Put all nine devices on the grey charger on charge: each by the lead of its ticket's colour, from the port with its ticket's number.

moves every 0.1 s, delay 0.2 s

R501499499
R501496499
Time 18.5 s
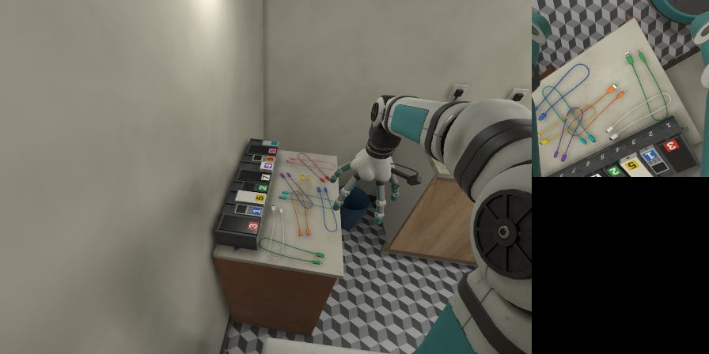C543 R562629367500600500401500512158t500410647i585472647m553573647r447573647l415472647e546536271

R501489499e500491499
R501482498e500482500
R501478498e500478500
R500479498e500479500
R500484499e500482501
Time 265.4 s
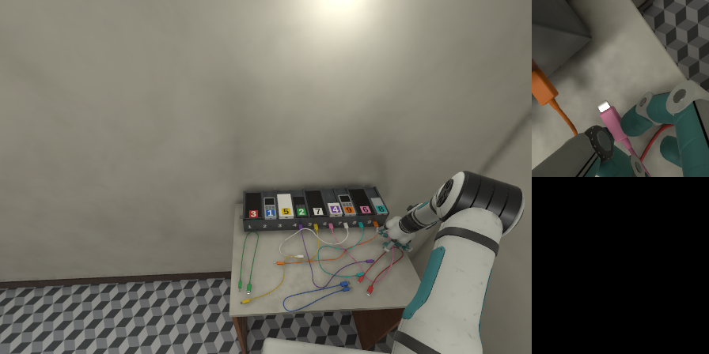C543 R623724393500595530500530405057t500528600i512498632m524533631r476533631l487497632e587585320

Rm502502503r498502503
Rt500499499m497497502r503497502
Rm497497502r503497502
Rm497497502r503497502
Rm496494499r504494499
Rt500501501m495493498r504494498
Rm495493497r504493498
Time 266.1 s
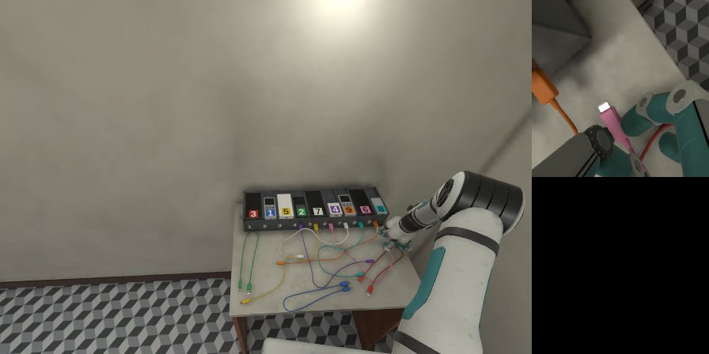C543 R623724393500595530500530405055t500527599i512498632m523532636r477532635l487497632e587585320

Rm496494498r504494498
Rm496494498r504495499
Rm496494498r504495499
hold
hold
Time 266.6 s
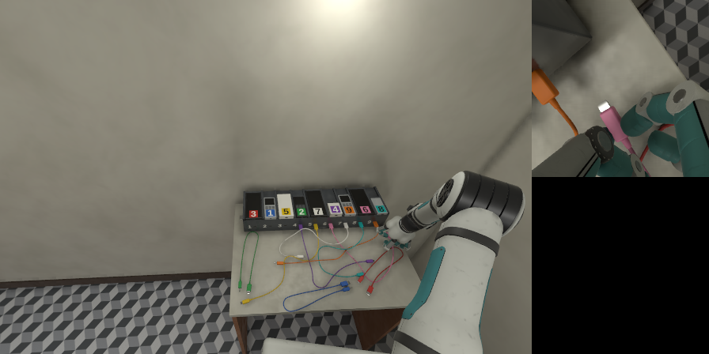C543 R623724393500595530500530405041t500528600i512498632m517523633r483523633l487497632e587585320

Rt500499499m497496501r503496501
hold
Rt500499500m496495498r504494497
Rt500500501m495494496r505493495
Rm495494495r505494495
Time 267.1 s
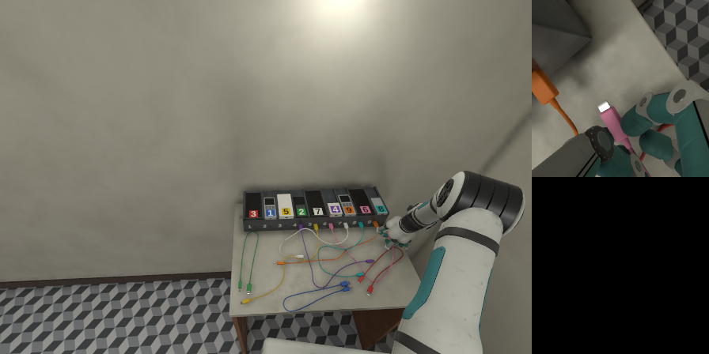C543 R623724393500595530500530405032t500528599i512498632m513518633r487518633l487497632e587585320

Rm496494496r504494497
Rm496494497r504495497
Rt500500499m496494497r504495497
hold
hold
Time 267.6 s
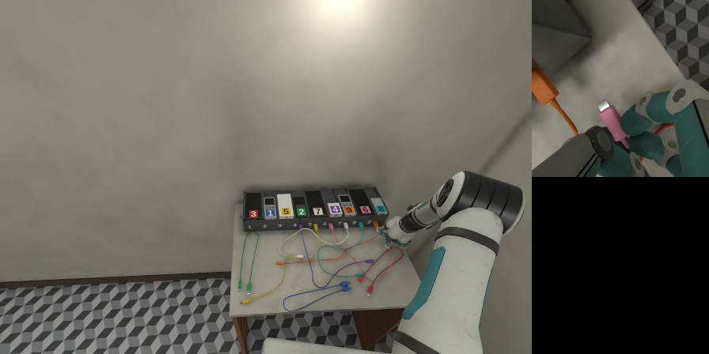C543 R623724393500595530500530405021t500528600i512496632m508511629r491511629l487496632e587585320

hold
R499491497502501500500
R498482495503501500500t500500501
R493472494505501501500
R484468494507501501500m497498498r503499498
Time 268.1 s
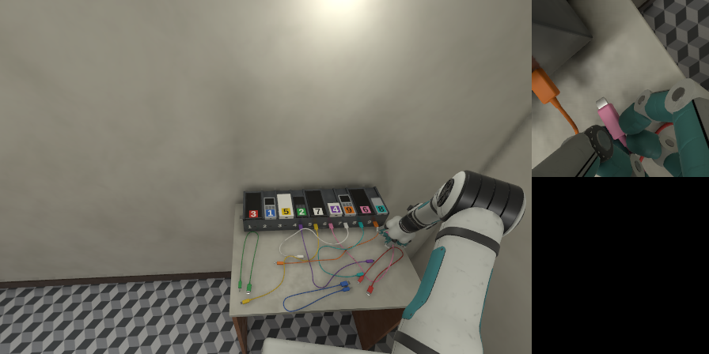C543 R623722392500595532499532405019t500528599i512496632m508509628r491510628l487496632e587582318

R472475497507500502500
R461487502506498502500
R461496511505497501500
R467499518505496500500
R481502520504497499500
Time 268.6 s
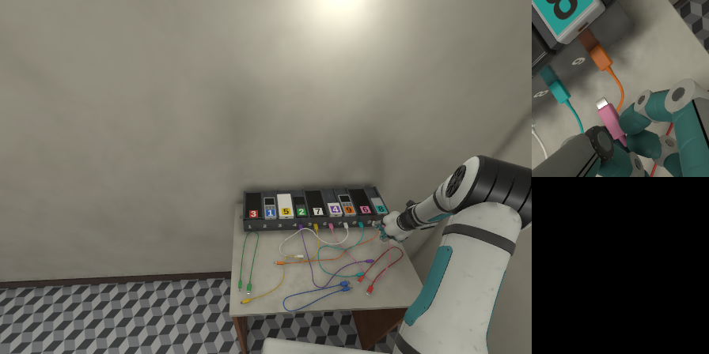C543 R610710393497590543499543409019t500528600i512496632m508509628r491510629l487496632e579571316

R493503517503499499500
R499501510
R501499502501500500500
hold
R500499499501500500500
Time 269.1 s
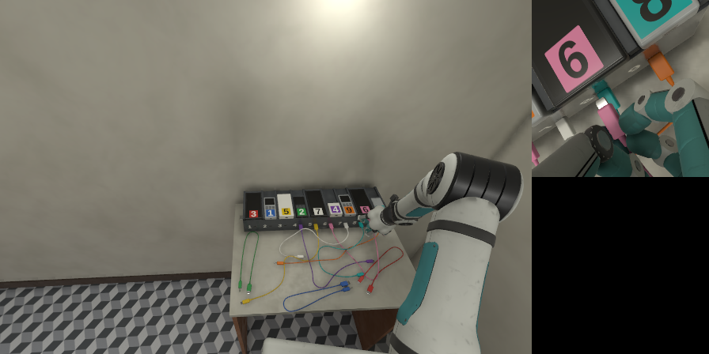C543 R603711401497588547503547412019t500528600i512496632m508509628r491510629l487496632e577573318

hold
hold
hold
hold
hold
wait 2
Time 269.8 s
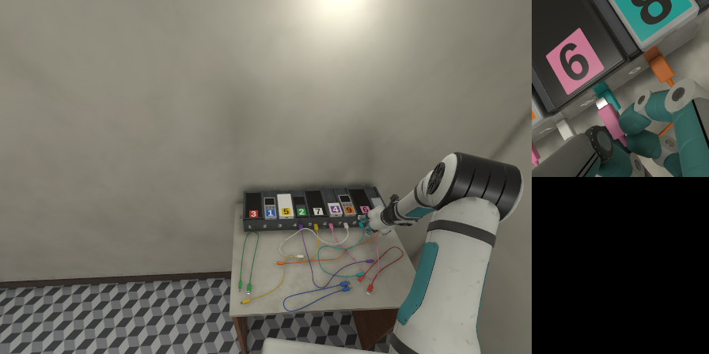C543 R603711401497588548503548412019t500528600i512496632m508509628r491510629l487496632e577573319

R500499503499500501500
R500500506
R500500506
R500499504
R500498504
R499498503
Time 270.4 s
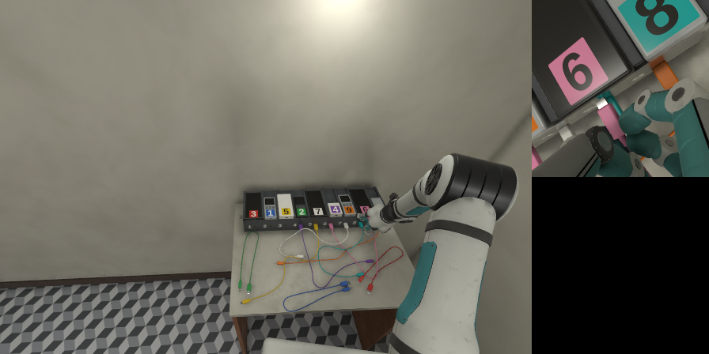C543 R603711404496588547502547412019t500528600i512496632m508509629r491510629l487496632e577575320

R499498504
R500498505
R500498505
R500498506
R500498506
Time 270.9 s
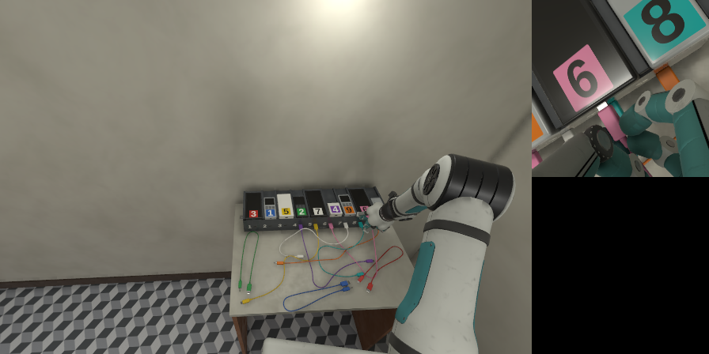C543 R603711406496588547502547412020t500528600i512496632m508510629r491511629l487497632e577575321

R500498506
R500498507
R500497508
hold
R500498507
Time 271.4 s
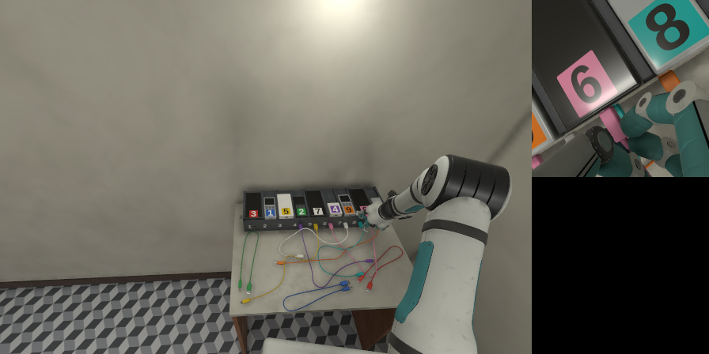C543 R602711408496588546502547412022t500528600i512498631m508512629r491512629l487498632e576576322

R500498507
hold
R500498506
R500499502i496500497m498497499r502497499l504499497
R501499498
R500499498t500500499
Rl505500497
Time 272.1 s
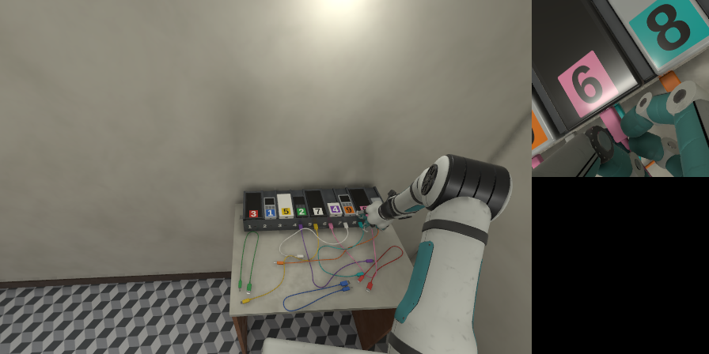C543 R603711407496588547502547412022t500528600i512498631m508512629r491512629l487497632e576576321

R500499499r502499499
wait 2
Ri502499500m501502500r499502500l498499500
hold
Rt500500501
Ri504499503m502504503r498504503l496499503
Ri504498503m503503503r498504503l496498503
Rt500500499i504498503m503503503r498504503l496498503
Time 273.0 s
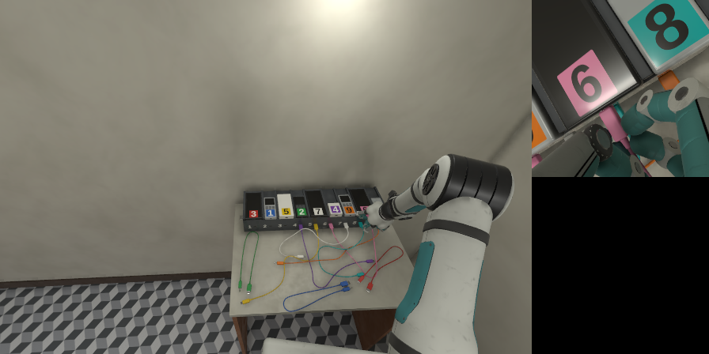C543 R603711406496588547502547412024t500528600i514496631m509513629r490513629l485496632e576575320

Ri504498503m503503503r497504503l496498503
Ri504498503m502504503r497504503l496498503
Ri504498503m502504503l496498503
Rt500500499i505498502m503504502r497504502l495498502
Rt500500499i505498502m503504502r497504502l495498502
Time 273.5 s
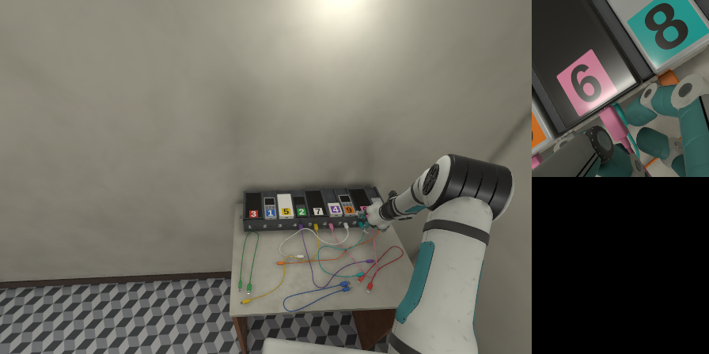C543 R603711406496588547502547412033t500528599i520494636m513518634r486519634l479494636e576575320

Rt500500501i505499502m503504502r497504502l495498502
R500498498t500500502i520494507m512516507r488516507l480494506
R500495495i520494506m512517506r488517506l480494506
R500491491i520493505m512517505r488517505l479493505
R500483487i521493503m513518503r488517503l479493503
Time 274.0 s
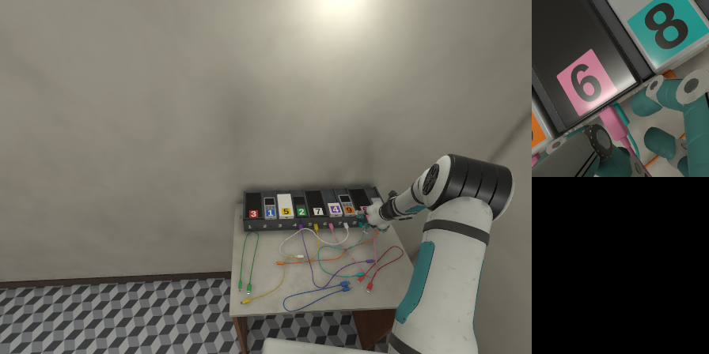C543 R603711406496588547502547412049t500528600i532490642m520528639r479529639l467489642e576575320

R500476484i522493501m510514502r491513502l480493501
R501471483i519494501m508511502r492510502l483494501
R501468484i514495500m506508502r494508502l487496501
R501471487i510497501m505507502r495506502l491497501
R500477491i508497501m505506502r496506502l492497501
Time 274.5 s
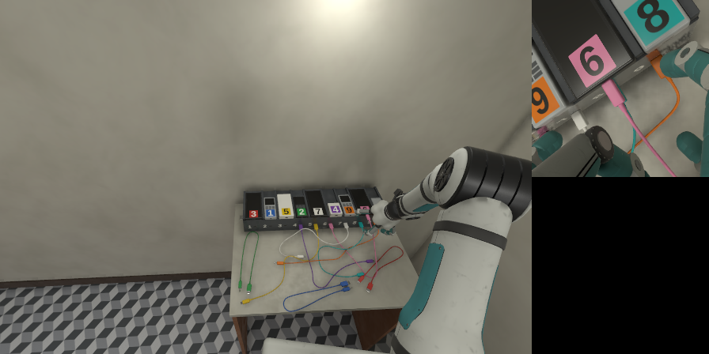C543 R603699399497588547502547412085t500528600i562480646m536550644r464550644l438480646e574563311

R500487495i507498501m505507501r496506501l492497500
R500495498i508497500m505507501r496506501l492498500
Ri508497500m505507500r495506501l492498500
Rm505506500r495506500
Rt500497514i486505499m493491499r507491498l514504499
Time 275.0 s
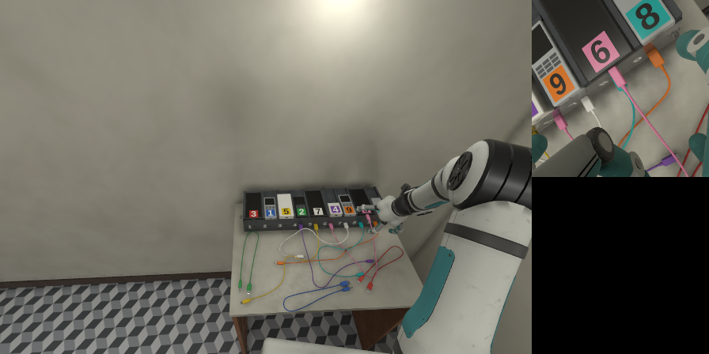C543 R603691396497588547502547412101t500528600i575476647m544560647r457559647l425476647e573559307

Rt500481539i456515481m475466480r525466479l544514481
Rt500474543i449517464m471460464r529461462l550516464
Rt500478529
Rm492489479
Rt500496503
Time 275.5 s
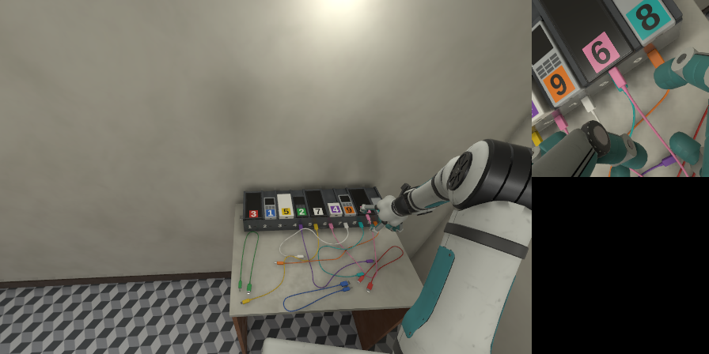C543 R603691396496588547502547412035t500509639i533490625m520528624r480527623l467489625e573559307

Rt500497502i499500495m499499496l501501495
Rt500497502r500499499
hold
Rt500507494i492503503l508502503
Rt500521479i492503503m500500499l508502503
Rt500520479i502499507l499499507
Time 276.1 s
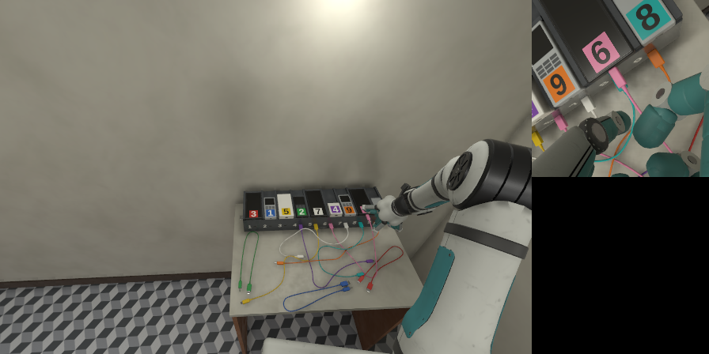C543 R603691396496588547502547412020t500500646i526492608m516522609r484522609l474492608e573559307

Rt500516479i507497508l494498508
Rt500509481i509497509l492497509
Rt500506481i506498507l494498507
Rt500504481i504499507l496499507
Ri504499506l496499506
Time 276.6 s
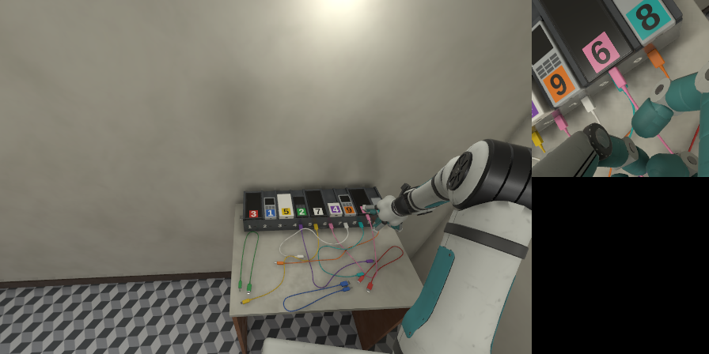C543 R603691396496588547502547412036t500524619i527491618m516522608r484522609l474491618e573559307

Ri503499506l496499506
Ri504499506l496499506
Ri504499506l496499506
Ri504499506l496499506
Ri504498505l495498505
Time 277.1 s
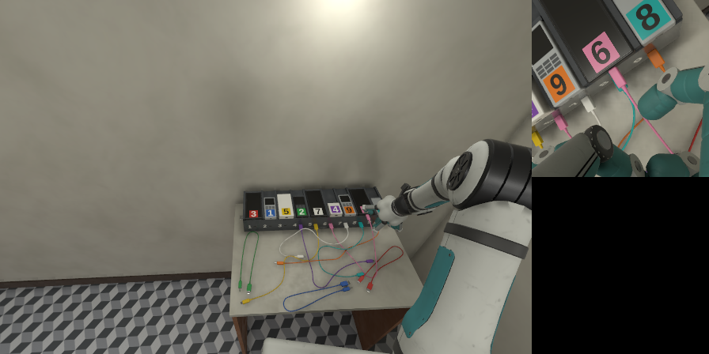C543 R603691396496588547502547412039t500528600i532489628m516522608r484522608l468490628e573559307

R498499498500499500500i505498505l495498505
R492498496499497500500i505498505l495498505
R483498494498495500500i505498505l495498505
R468504490497490499500i506498505l495498505
R457511487496485498500i506498504l494498504
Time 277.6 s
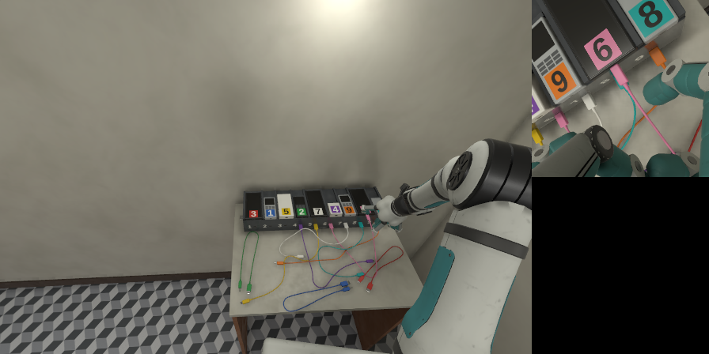C543 R601691395495589546504546411039t500528600i539487636m516522608r484522608l460487636e572559307

R452514486495483498500i506498504l494498504
R452515485495481498500i506498504l494498504
R452515484495479497500i506498503l494498503
R452515485496478497500i507498503l493498503
R452516485496477497500i506498502l494498502
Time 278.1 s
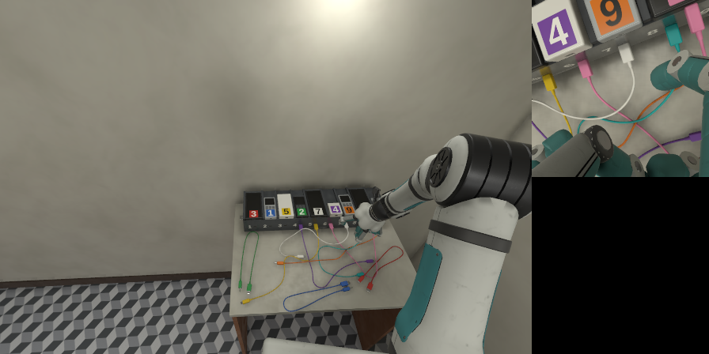C543 R576698388486593535534538414039t500528600i550484644m516522608r484522608l451484644e563557310

R453516485496476497500
R453515485497476498500
R453515485497476498500
R452515485498475498500
R452515485498475498500
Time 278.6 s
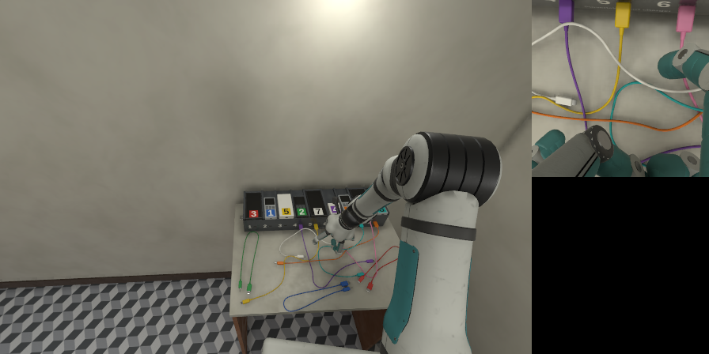C543 R549707380479596521570529435039t500528600i556482646m516522608r484522608l444482646e552560315

R453516485498476498500
R453516486498476498500
R453517485499477499500
R456517486499479499500
R469516490499485500500
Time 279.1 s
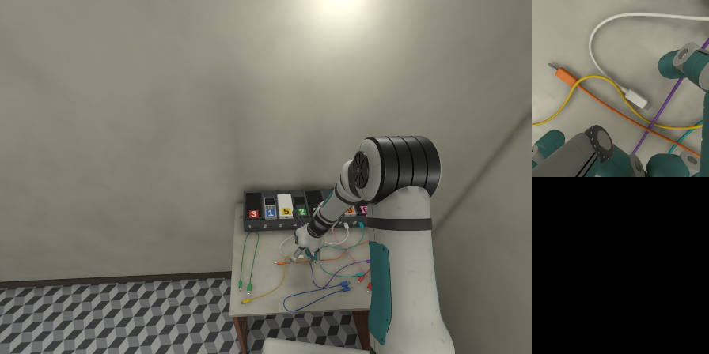C543 R523716372478597506594523474039t500528600i556482646m516522608r484522608l444482646e538566321

R483515494500492500500
R495509497500497500500
hold
hold
hold
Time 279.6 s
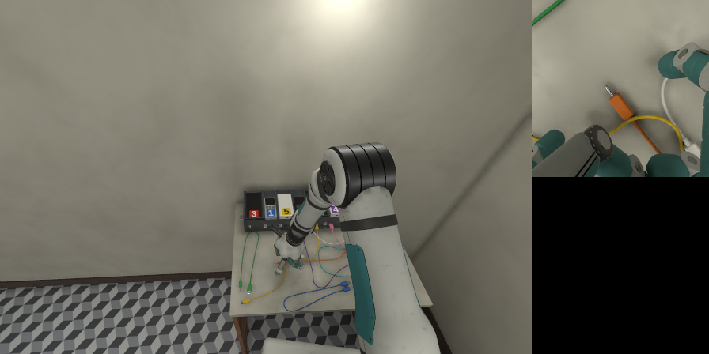C543 R511724368478598501597522493039t500528600i556482646m516522608r484522608l444482646e532570324

R500499499
hold
R503494498498500502500
R507486495494500504500
R514480490486500506500
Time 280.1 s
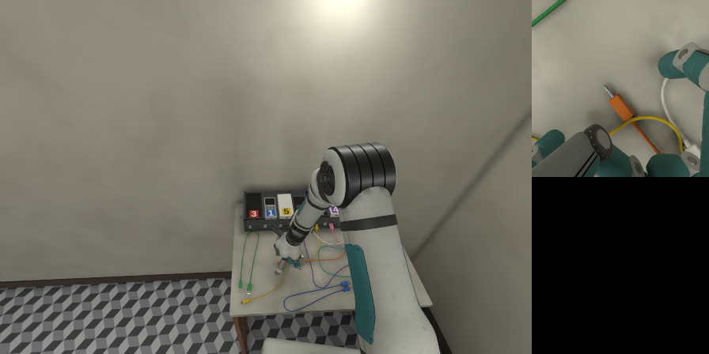C543 R511723368477597500597523492039t500528600i556482646m516522608r484522608l444482646e533570324

R523476483476500509500
R526479481473499509500
R522488485478498506500
R513496490486498503500
hold
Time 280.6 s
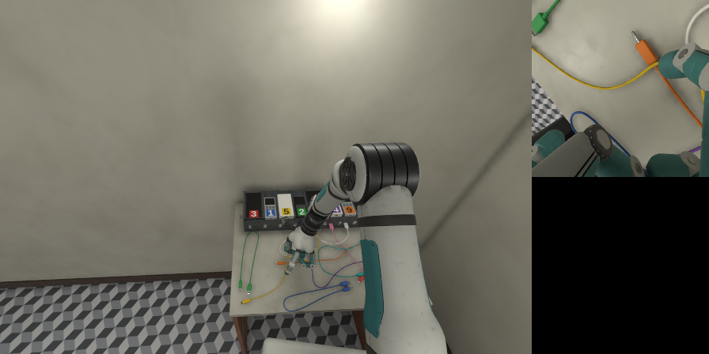C543 R520713360465587465594531483039t500528600i556481646m516522608r484522608l444482646e543572326

R502500497498500500500
R501499499
hold
R501504499
R500515499
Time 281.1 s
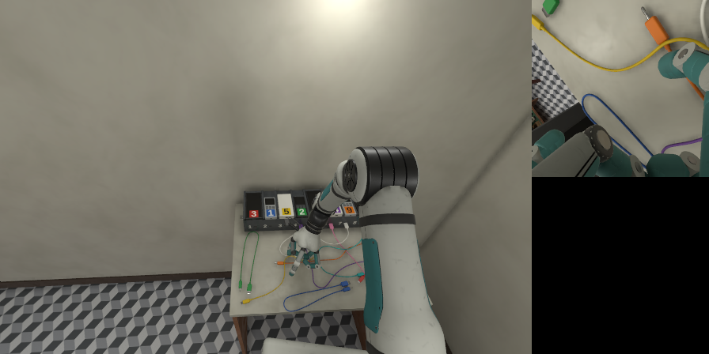C543 R522713359464584460593531482039t500528600i556481646m516522608r484522608l444482646e544574328

R500522500
R501522499
R501516499
R501510499
R500505499
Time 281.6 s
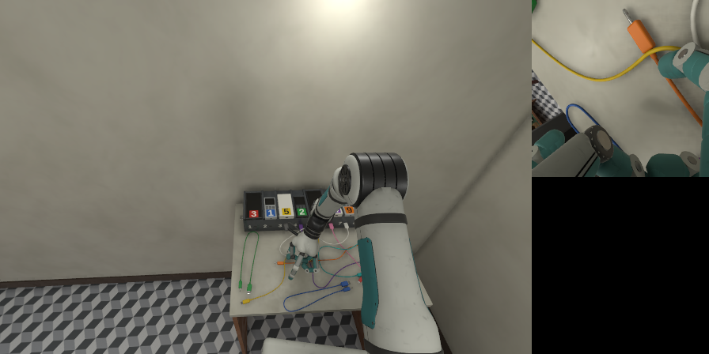C543 R522723359464584460593531482039t500528600i556481646m516522608r484522608l444482646e544582332

R498501499
R496499499
R495499499i501500501
R495499500
R494497500
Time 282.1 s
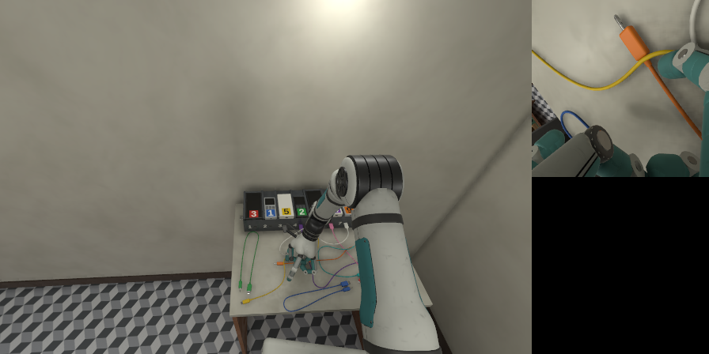C543 R520724359464584460593531482039t500528600i556481646m516522608r484522608l444482646e543583333

R493497500i502501501
R493496500i501500500
R493497499
R492498499i499499499
R492498499
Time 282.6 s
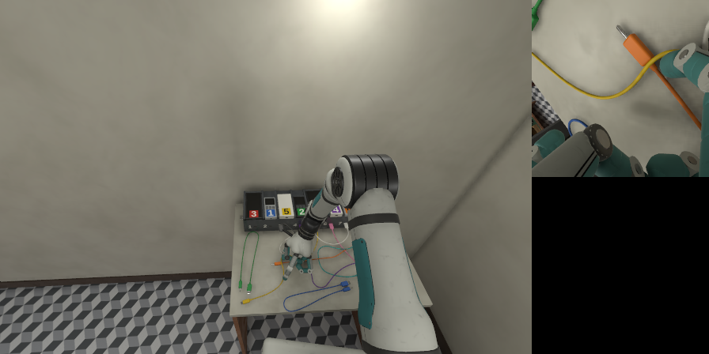C543 R516723359464584460593531482039t500528600i557482647m516522608r484522608l444482646e540582332

R492498500
R493499499
hold
R500499499
hold
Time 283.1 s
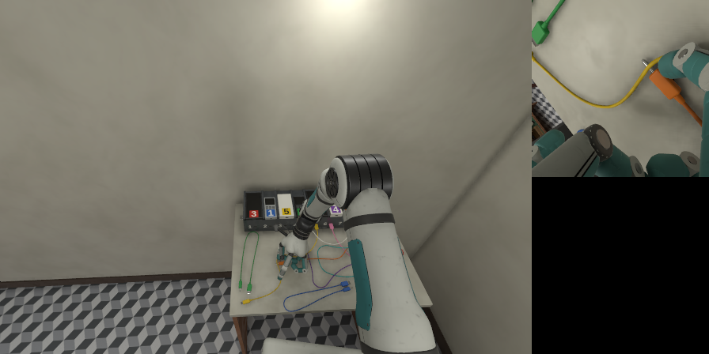C543 R512723359465584460593531482039t500528600i556482646m516522608r484522608l444482646e538582332

hold
hold
R506499499
R511499498
R511499495
R508500491
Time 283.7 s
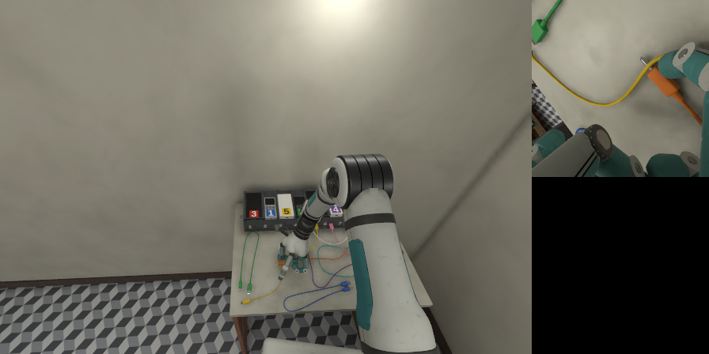C543 R514723359464584460593531482039t500528600i556481646m516522608r484522608l444482646e539582332

R506500488
R506499486
R506499485i500501501
R506499485
R506499485
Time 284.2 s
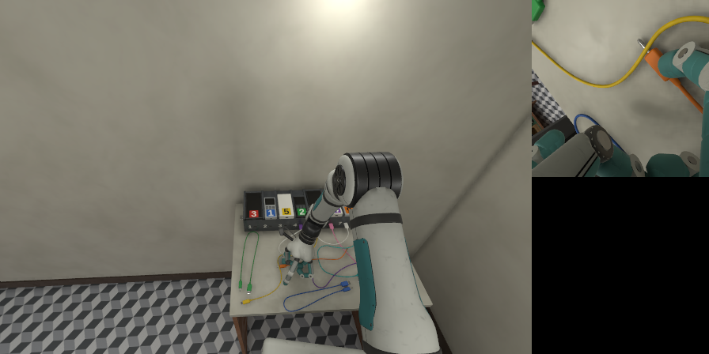C543 R517723354464584460593531482039t500528600i556481646m516522608r484522608l444482646e541580331

R506499485i499502500
R506500485i499503499
R506500485
R506499485
R506499487
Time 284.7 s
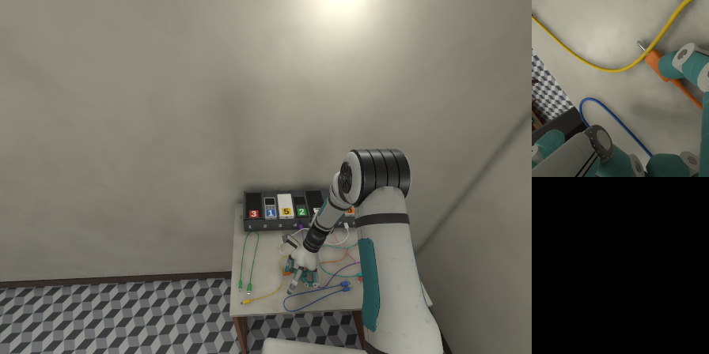C543 R520723346464584460593531482039t500528600i556483646m516522608r484522608l444482646e543577329

R503497492i501500500
R501493499i502498500
R500485501i501498501
R500477500
R501474499
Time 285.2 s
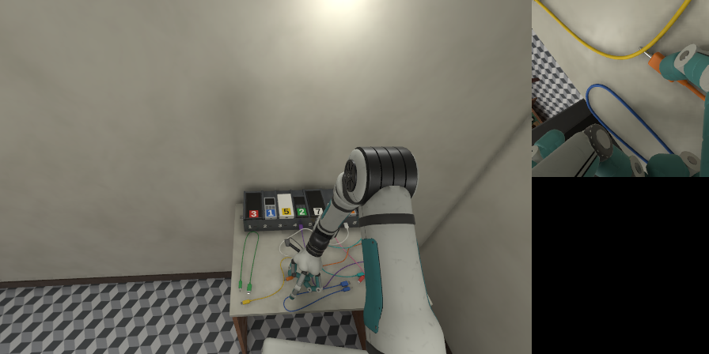C543 R521720343464584460593531482039t500528600i557482646m516522608r484522608l444482646e544573327

R501475499i499500500
R501485499
hold
hold
R500499499
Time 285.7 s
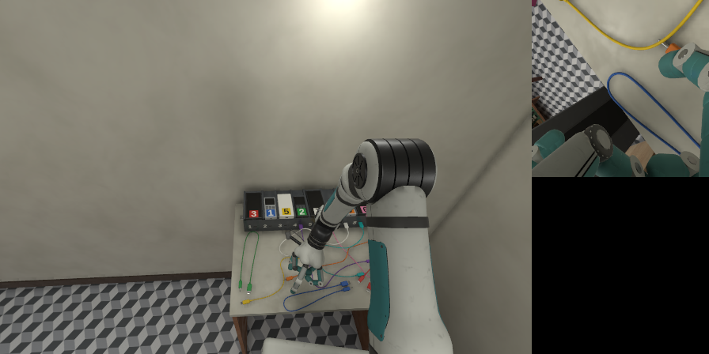C543 R522710343464584460593531482039t500528600i556482647m516522608r484522608l444482646e544566322

R500499499501499500500t500500501
R500498502505496500500
R499499506510492500500t500500499
R496506511516486499500t500500499
R495515515521481498500
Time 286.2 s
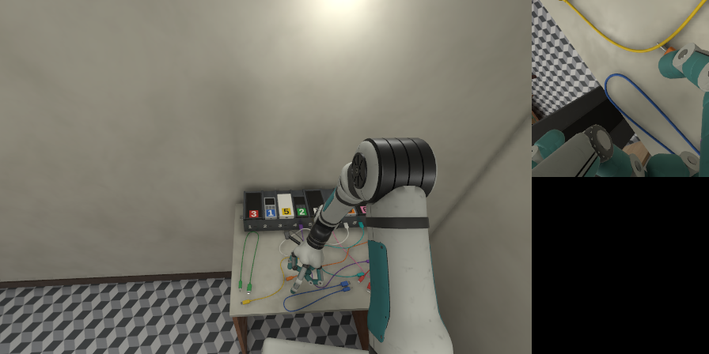C543 R521710344466586463594531487039t500528601i556482647m516522608r484522608l444482646e543566321

R494520517523478497500
R495520515521478497500
R497518509516482497500
R499516504510488497500
R500509501505494498500
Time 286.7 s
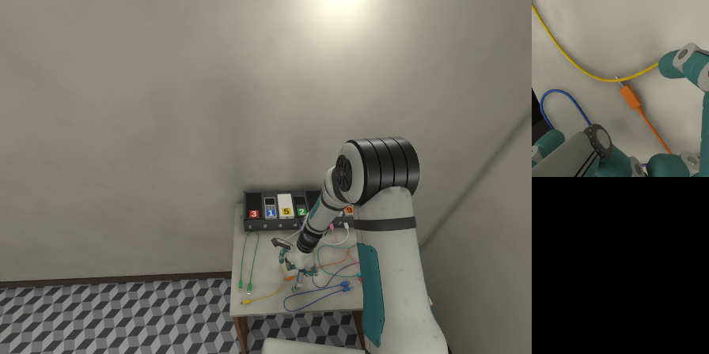C543 R519721353481597489591522536039t500528600i556482647m516522608r484522608l444482646e536566321

hold
hold
R501499499
hold
Rt500500501
hold
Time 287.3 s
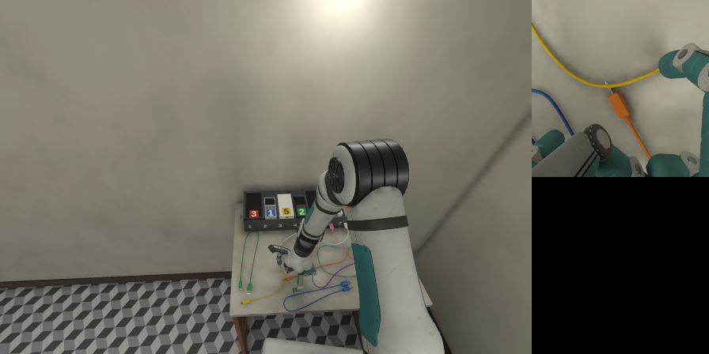C543 R518723354483598492589519542039t500528600i556482647m516522608r484522608l444482646e534567322

R502499499
hold
hold
hold
Ri494502500l505502501
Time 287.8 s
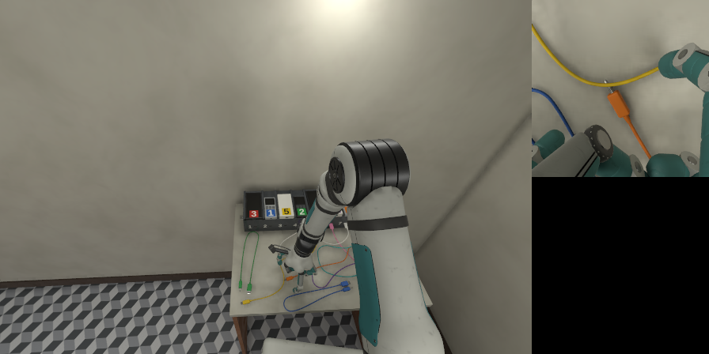C543 R519723354483598492589519542039t500528601i556482647m516522608r484522608l444482646e534567322

Ri497501502l503501502
Ri496501501l504502501
Rt500500499i492502499l507503499
Ri492502499l508503499
Ri492503499l508502499
Ri493503499l507502499
